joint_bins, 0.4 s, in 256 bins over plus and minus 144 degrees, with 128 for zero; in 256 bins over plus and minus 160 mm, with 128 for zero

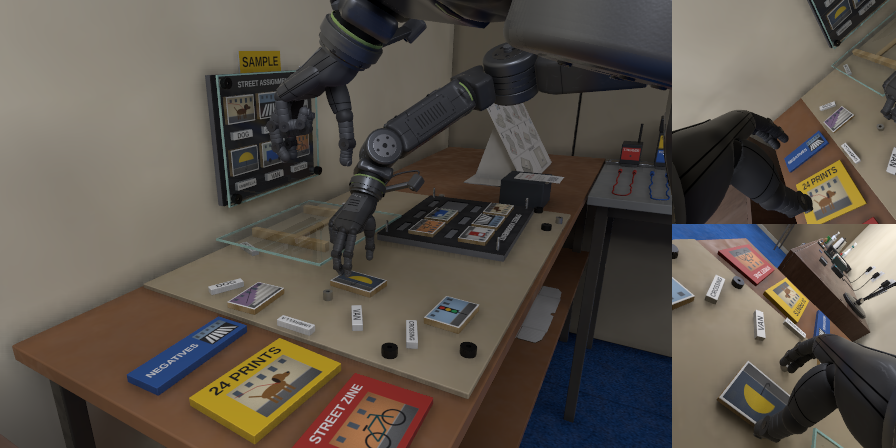R joints 88 8 -117 67 131 -34 -50, 539 76 56, 0 0 -100, 6 100 0, 65, tips 13 0 105, 20 78 105, 5 78 105, -8 34 56, -18 33 50. L joints 127 78 -113 127 75 -74 55, 462 300 290, 0 0 -100, -100 -6 1, 63, tips 12 -2 105, 20 -77 106, 5 -77 105, -8 -34 55, -18 -33 50. Torso joints 724. Base. Camera 144 754 394, 51 -80 -32, -84 -54 -2

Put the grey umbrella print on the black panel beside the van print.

124 128 128 126 127 130 126 206 128 128 128 128 128 128 128 128 128 128 128 128 128 128 128 128 128 128 128 128 128 128 198 128 128 128 128 128 128 128 128 128 128 128 128 128 128 128 128 128 128 128
